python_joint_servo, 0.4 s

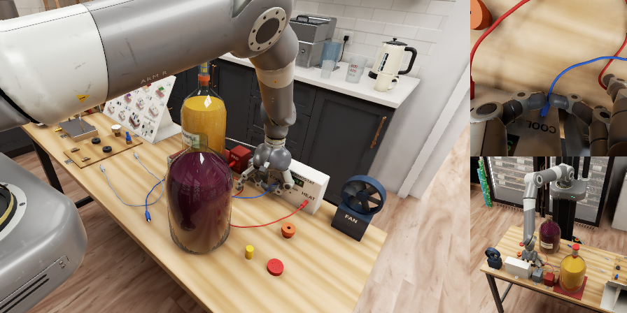R joints 29 69 27 77 -55 51 -93, 689 -140 42, 0 -4 -100, -6 100 -4, 2, tips 0 -15 159, 30 95 176, 0 11 162, -30 94 177. Torso joints 868. Base. Camera 53 -359 610, 72 40 -56, 52 -85 6
arm.servo_j([0.504, 1.199, 0.477, 1.342, -0.959, 0.894, -1.623])
arm.gripper.move(0.002)
arm.move_thumb(0.000, -0.015, 0.159)
arm.move_index(0.030, 0.095, 0.176)
arm.move_middle(0.000, 0.011, 0.162)
arm.move_ring(-0.030, 0.094, 0.177)
torso.move(0.868)
base.move(0.000, 0.000, 0.000)

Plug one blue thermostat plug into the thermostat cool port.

arm.servo_j([0.511, 1.185, 0.479, 1.363, -0.962, 0.866, -1.611])
arm.gripper.move(0.000)
arm.move_thumb(0.000, -0.006, 0.153)
arm.move_index(0.030, 0.095, 0.177)
arm.move_middle(0.000, -0.006, 0.152)
arm.move_ring(-0.030, 0.095, 0.176)
